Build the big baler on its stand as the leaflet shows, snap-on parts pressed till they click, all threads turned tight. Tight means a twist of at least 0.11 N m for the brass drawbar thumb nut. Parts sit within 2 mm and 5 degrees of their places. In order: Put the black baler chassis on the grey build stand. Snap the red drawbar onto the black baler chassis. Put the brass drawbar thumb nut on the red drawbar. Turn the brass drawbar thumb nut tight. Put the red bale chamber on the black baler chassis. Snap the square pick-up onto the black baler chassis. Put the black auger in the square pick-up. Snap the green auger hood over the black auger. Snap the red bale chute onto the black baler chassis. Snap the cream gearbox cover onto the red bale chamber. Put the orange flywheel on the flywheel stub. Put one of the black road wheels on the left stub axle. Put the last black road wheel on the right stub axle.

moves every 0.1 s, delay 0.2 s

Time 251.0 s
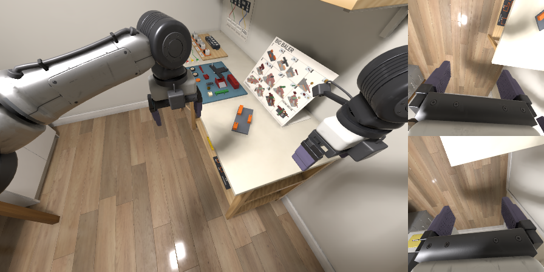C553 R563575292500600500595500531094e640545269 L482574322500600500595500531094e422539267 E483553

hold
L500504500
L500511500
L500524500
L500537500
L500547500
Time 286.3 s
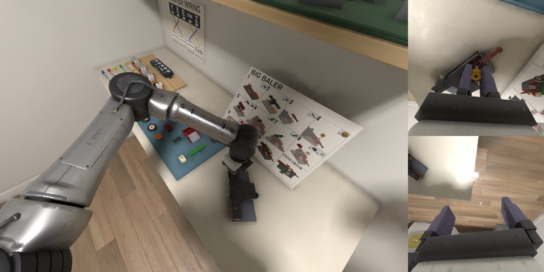C554 R588575220500600500584500445094e618544146 L528636310500600500577500564019e451568330 E534554

hold
hold
L500503500500522500500
L500503500500544500500e500500500
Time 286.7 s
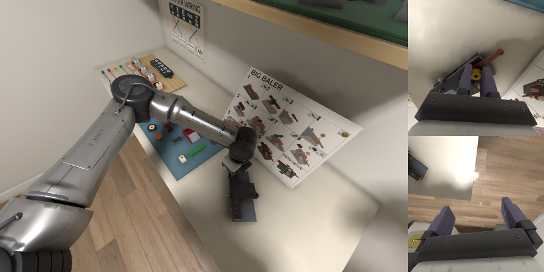C554 R588575220500600501584500445094e618544146 L528638310500600500577500564019e452570330 E534554

L499503500500553500500
L499503500500554500500
L499503500500555500500e500500500
L499503500500554500500
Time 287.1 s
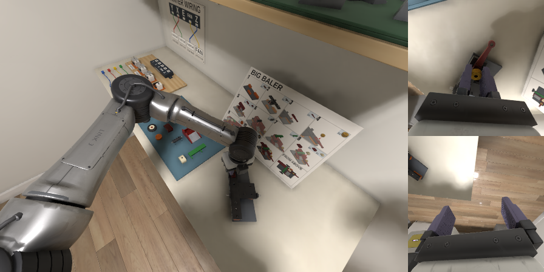C554 R588575220500600500584500445094e618544146 L527639310500600500600500510019e452570330 E534554

Re499499500 L499503500500554500500e501498500
L499503500500554500500
L499503500500554500500
L500503500500554500500e500500500
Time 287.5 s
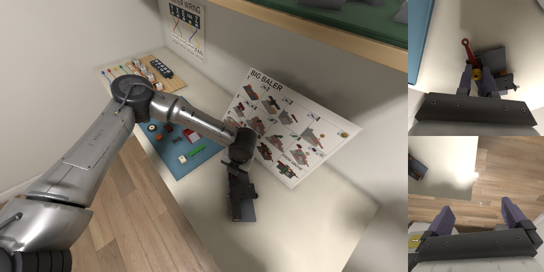C554 R588575220500600500584500445094e618544146 L527639310500600500583500444019e452569330 E534554

L500503500500555500500
L500503500500555500500
L499503500500554500500e500500500
Re501503501 L500503500500554500500
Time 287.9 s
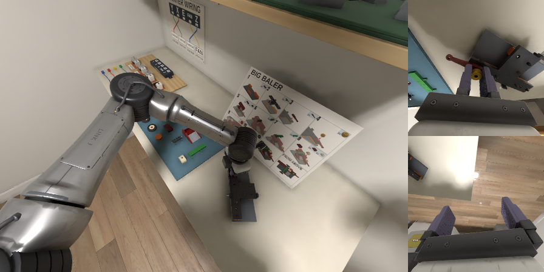C554 R588575220500600501584500445094e618544146 L527638310500600500509500400019e452569330 E534554

L500503500500554500500
L500503500500554500500e500500500
L500503500500554500500
L500503500500554500500
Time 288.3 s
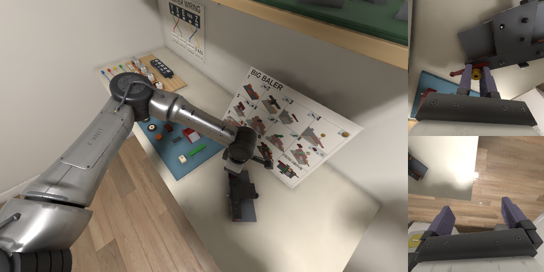C554 R588574220500600500584500445094e618544146 L527638310501600500436500423019e452568330 E534554

L500503500500554500500e500499500
L500503500500554500500
L500503500500554500500
L500503500500554500500e500499500
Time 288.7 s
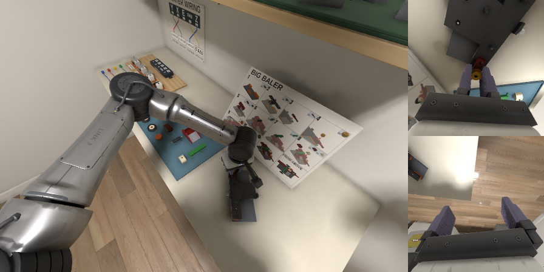C554 R588574220500600500584500445094e618544146 L528638310500600500400500491019e452567330 E534554

L500503500500554500500
L500503500501555500500
L500503500500554500500e501501500
L500503500500554500500
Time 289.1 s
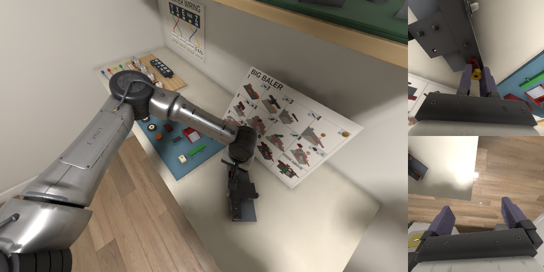C554 R588574220500600500584500445094e618544146 L528638310500600500417500556019e452567330 E534554

L500503500500554500500
L500503500500551500500e500501500
L500503500500533500500
hold
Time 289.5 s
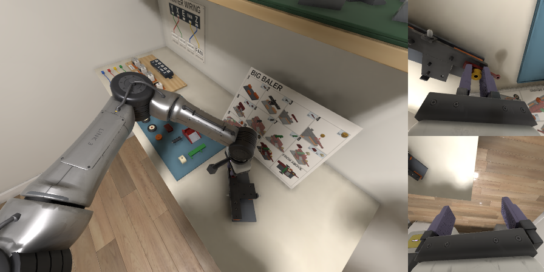C554 R588575220500600500584500445094e618545146 L528639310500600500490500600019e452568330 E534554

hold
hold
L500503500500500500510
L500503500500500500509
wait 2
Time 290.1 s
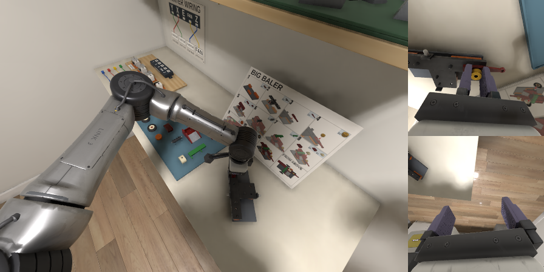C554 R588575220500600500584500445094e618544146 L528639310500600500510500600019e452567330 E534554

hold
hold
L500499500500488500500
L499499500500466500500
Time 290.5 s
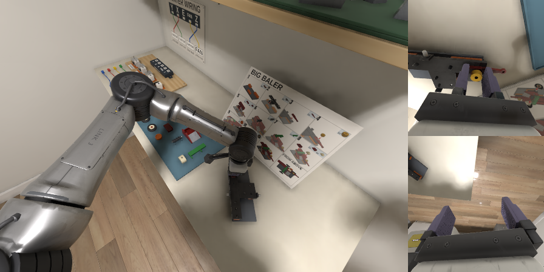C554 R588574220500600500584500445094e618544146 L528639310500600500510500600028e453568330 E534554

L499500500500450500500e499499500
L500500501500445500500
L500499500500444500500
L500500500500444500500e500499500
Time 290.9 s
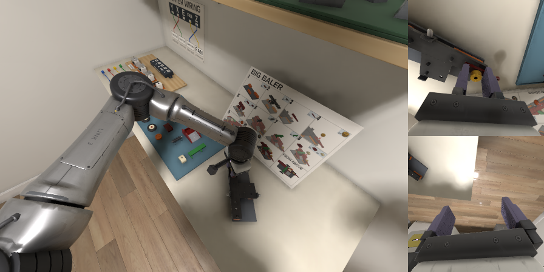C554 R588574220500600500584500445094e618544146 L528638310500600500450500586028e452567330 E534554

L500500500500444500500
L500500500500444500500
L499500500500444500500e500501500
L500500500500444500500
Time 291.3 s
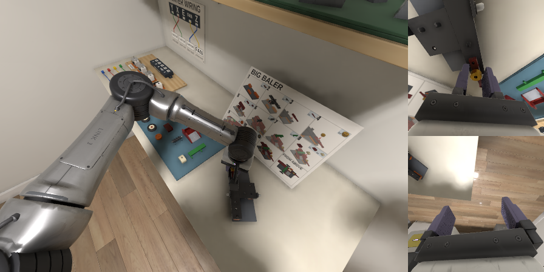C554 R588574220500600500584500445094e618544146 L528639310500600500405501532028e452567330 E534554

L500500500500444500500e500499500
L500500500500444500500
L500499499500444500500
L500500499500444500500e500498500
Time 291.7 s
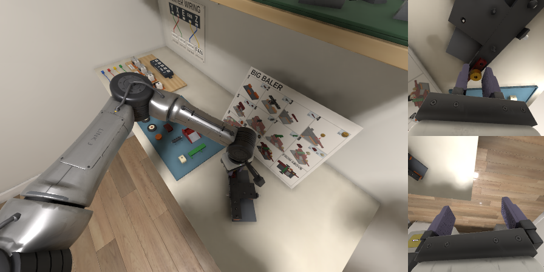C554 R588575220500600500584500445094e618544146 L527639310501600500418501443028e452568330 E534554

L500500500500444500500
L500500500500444500500
L500500500499444500500e500501500
L500500500500444500500
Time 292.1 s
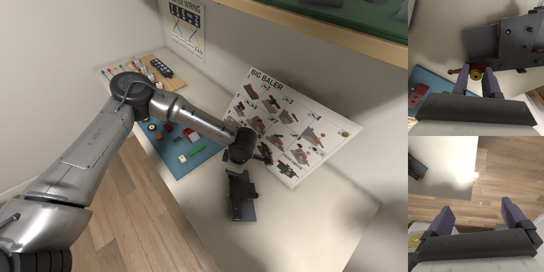C554 R588574220500600500584500445094e618544146 L527639310500600501486501401028e452568330 E534554

L500499500500444500500
L500500500500444500500e500501500
L500500500500444500500
L500500500500444500500
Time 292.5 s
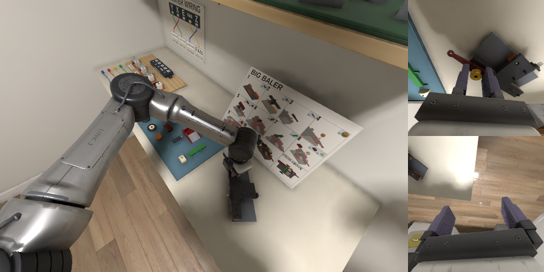C554 R588574220500600500584500445094e618544146 L527639310500600500563500422028e452569330 E534554

L500500500500444500500e500502500
L500500500500444500500
L500500500500444500500e500499500
L500500500500444499500
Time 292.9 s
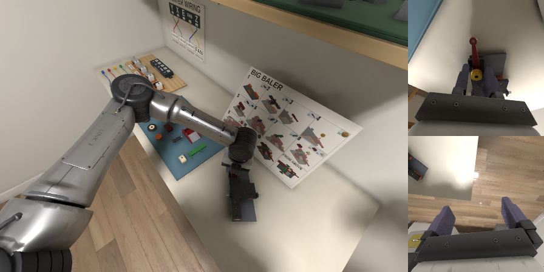C554 R588575220500600500584500445094e618544146 L527639310499600500599501483028e452569330 E534554

L500500500500457499472
L500500500500478500500
L500500500500506500500
Re500501500 L500500500500534500500e501496500
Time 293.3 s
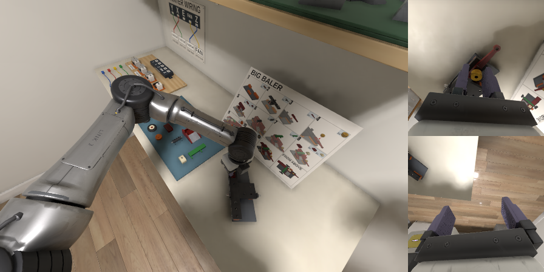C554 R588575220500600500584500445094e618544146 L527639310500600500586500551028e451570330 E534554

L500500500500551500500
L500500500500556500500
L500500500500556500500e500499500
L500500500500555500500
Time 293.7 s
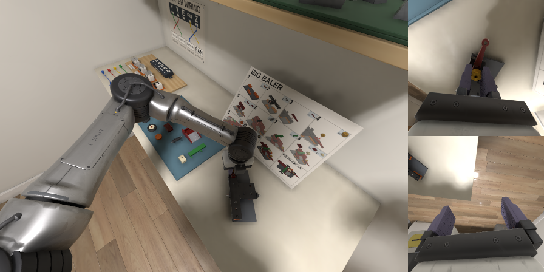C554 R588574220500600500584500445094e618544146 L527639310500600500600500490019e452569330 E534554

L500501500500556500500
L500501500500556500500e500499500
L500501500500556500500
L500501500500556500500
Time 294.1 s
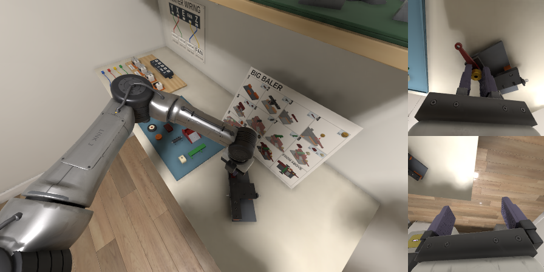C554 R588575220500600500584500445094e618545146 L527639310500600500561500421019e452569330 E534554

Re499500500 L500501500500556500500e501497500
L500501500500556500500
L500501500501556500500
L500501500500556500500
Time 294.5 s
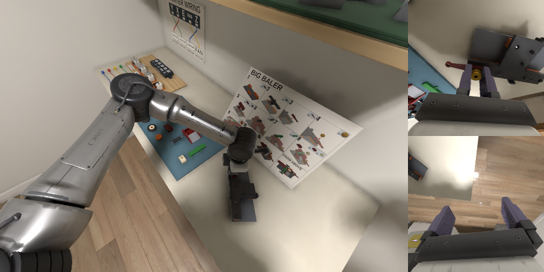C554 R588575220500600500584500445094e618544146 L527639310500600500483500401019e452568330 E534554

L500501500500556500500e500499500
L500501500500556500500
L500501500500556500500e500498500
L500501500500556500500
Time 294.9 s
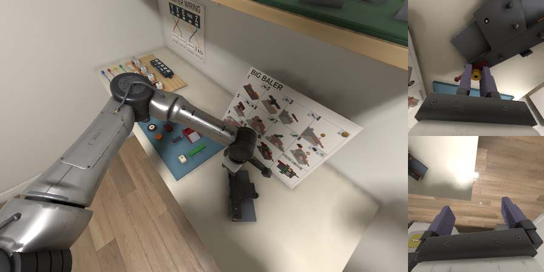C554 R588575220500600500584500445094e618544146 L528639310500600500423500437019e452568330 E534554

L500501500500556500500e500499500
L500501500500556500500
L500501500500556500500e500499500
L500501500500556500500
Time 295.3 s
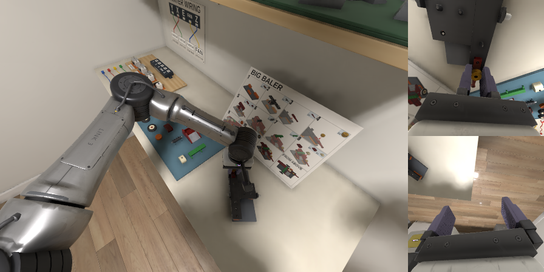C554 R588575220500600500584500445094e618544146 L527639310500600500403500524019e452568330 E534554

L500501500500556500500e500499500
L500501500500556500500
L500501500500556500500e500499500
L500501500500556500500
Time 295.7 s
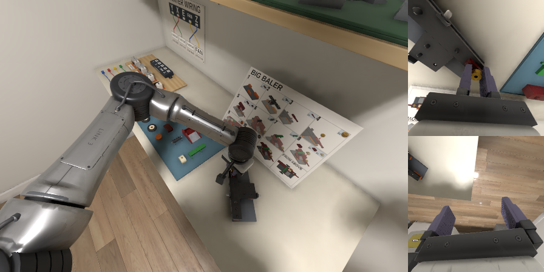C554 R588575220500600500584500445094e618544146 L527639310500600500451500587019e452568330 E534554

L500501500500543500500
L500501500500522500500
hold
hold
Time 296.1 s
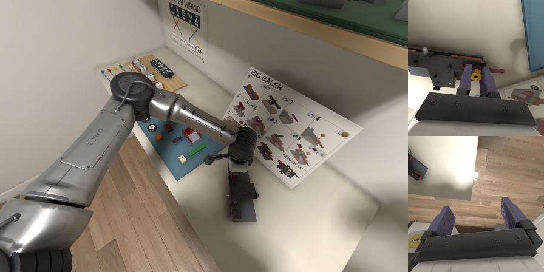C554 R588575220500600500584500445094e618544146 L528639310500600500509500600019e452568330 E534554

L500501500500499500510
L500501500500499500508
hold
hold
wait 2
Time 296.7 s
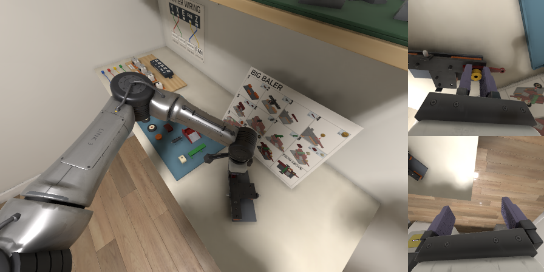C554 R588575220500600500584500445094e618544146 L528639310500600500510500600019e452568330 E534554

L500499500500496500500
L500499500500477500500e500498500
L500500500500457500500
L500500500500446500500e500498500
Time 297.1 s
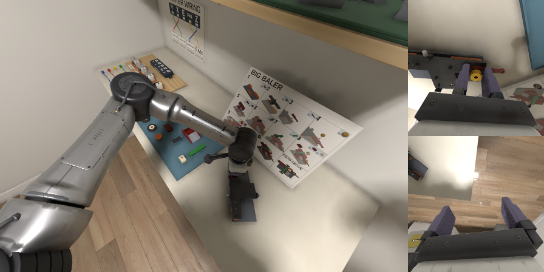C554 R588575220500600500584500445094e618544146 L527639310500600500504500600027e452568330 E534554

L500500500500444500500
L500500500500444500500
L500501500500444500500e500501500
L500500500500444500500
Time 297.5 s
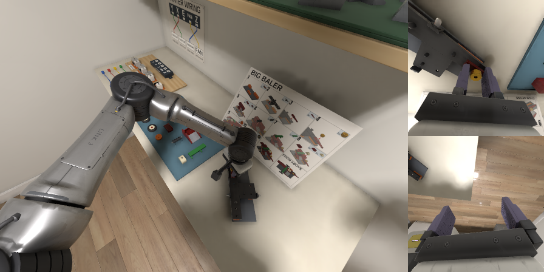C554 R588575220500600500584500445094e618544146 L528639310500600500433500574027e452569330 E534554

L500499500500444500500e499497500
L500500500500444500500
L500500500500444500500
L500500500500444500500
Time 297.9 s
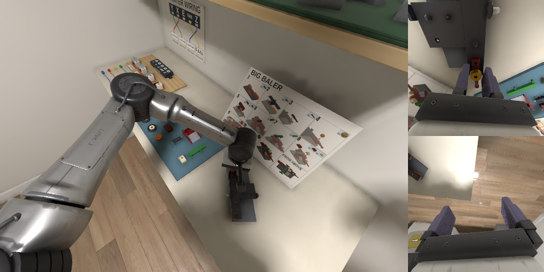C554 R588574220500600500584500445094e618544146 L527639310500600500400500501027e452567330 E534554

L500500500500444500500e500498500
L500500500500444500500
L500500500500444500500
L500501500500444500500
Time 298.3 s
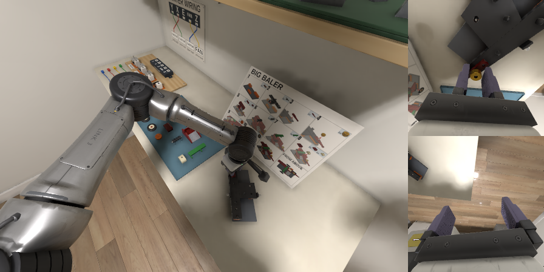C554 R588574220500600500584500445094e618544146 L527638310500600500431500427027e452567330 E534554

L500500500500444500500e500498500
L500500500500444500500
L500499500500444500500
L500500499499444500500
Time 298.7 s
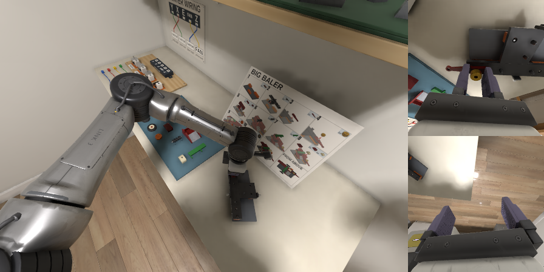C554 R588574220500600500584500445094e618544146 L527639310500600500496500400027e452568330 E534554

L500500500500444500500e500499500
L500500500500444500500
L500499500500444500500
L499500500500444500500e500502500
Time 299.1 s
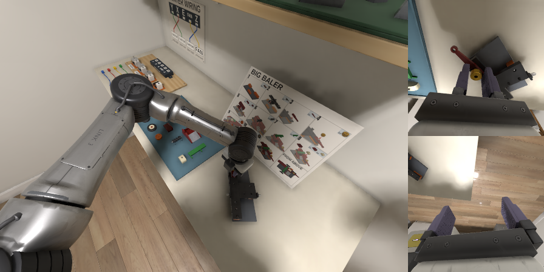C554 R588574220500600500584500445094e618544146 L528639310500600501577500437027e452568330 E534554

L500500500500444500500
L501500500500444500500e500500500
L500501500500448500500
L500500500500467500500
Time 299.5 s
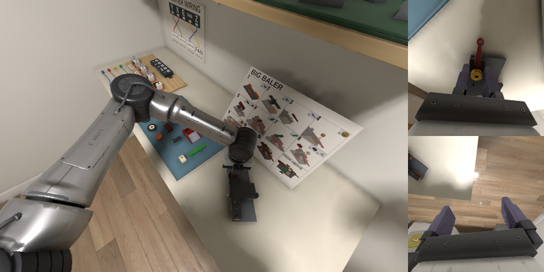C554 R588574220500600500584500445094e618544146 L527639310500600500599500514027e452570330 E534554

hold
L500500500500498500500
L500500500500500500472
hold
